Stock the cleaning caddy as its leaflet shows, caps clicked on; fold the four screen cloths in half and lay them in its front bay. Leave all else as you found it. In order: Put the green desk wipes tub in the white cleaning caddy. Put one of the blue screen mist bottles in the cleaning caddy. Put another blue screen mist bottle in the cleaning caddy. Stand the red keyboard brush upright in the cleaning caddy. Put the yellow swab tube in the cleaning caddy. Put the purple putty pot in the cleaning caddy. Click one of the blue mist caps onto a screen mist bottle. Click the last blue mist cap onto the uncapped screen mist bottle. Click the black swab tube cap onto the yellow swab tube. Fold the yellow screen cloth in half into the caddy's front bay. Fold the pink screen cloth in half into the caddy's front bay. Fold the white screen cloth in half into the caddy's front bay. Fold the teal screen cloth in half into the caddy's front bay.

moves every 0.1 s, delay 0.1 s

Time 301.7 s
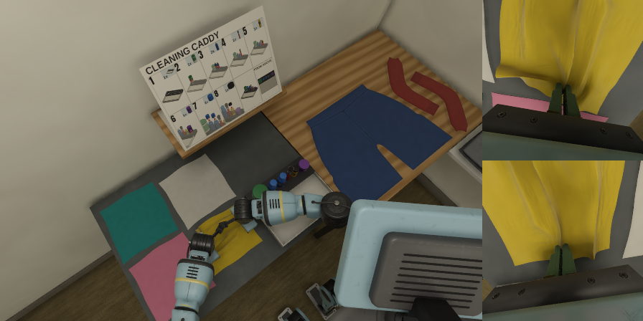C566 R503802310501600499438502579002e577726307 L467802282499600500562501421005e464720209

hold
hold
R500498500 L500498500
R500491499 L500492500
R501483499 L501483500500501499495
R501477499 L501477499
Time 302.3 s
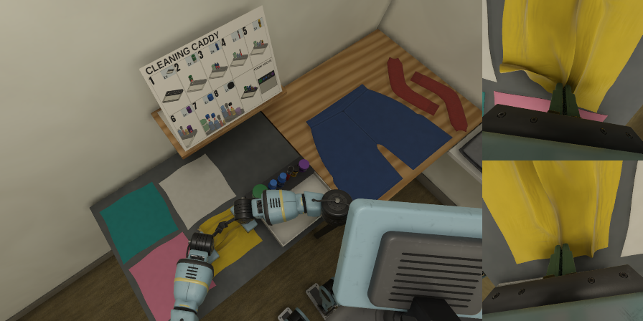C566 R503798310501600499438502579002e578725309 L467798282500600500561500421002e463719208

R502475499 L501475498
R501475499500501500500 L501475498
R501476499 L501476499
R501476498 L501476499
R502475499500500501500 L502475499
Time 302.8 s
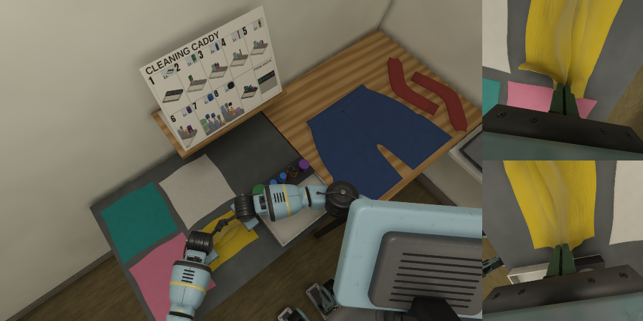C566 R503785309501600499439501579002e579719314 L468785282500600500561500421002e462713206

R502475498 L502476498e497487496
R503476498e503485508 L503476498e497486497
R504476498 L503476498
R505476498 L505476498500501499500
R507477497500501500500 L506477498
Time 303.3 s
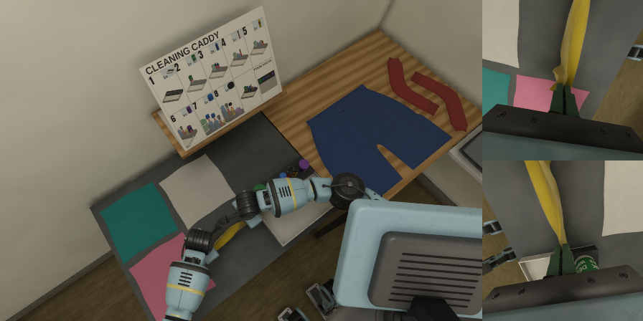C566 R505771308500600499439500579002e582712319 L470771281501600500561500421002e461707204

R508477497 L507477498
R509478497 L508477498
R512480498500501499500 L511479499500501500500
R514481501 L513480502
R517485506 L517486506
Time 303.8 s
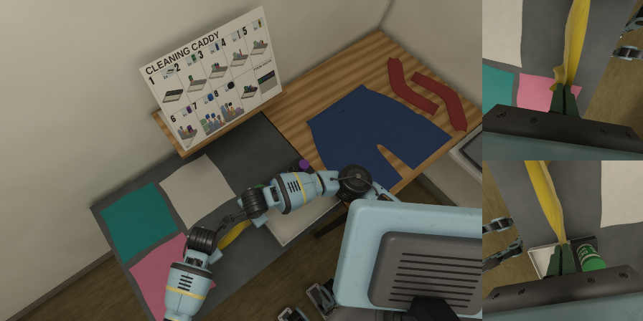C566 R511759308500600500440500580002e586706324 L475759280501600501560500420002e460703204

R519491510e518493515 L519491510
R521496513 L520495513
R521498514 L520498515e506496520
R521500514 L520501515e506497519
R520500514 L520500515
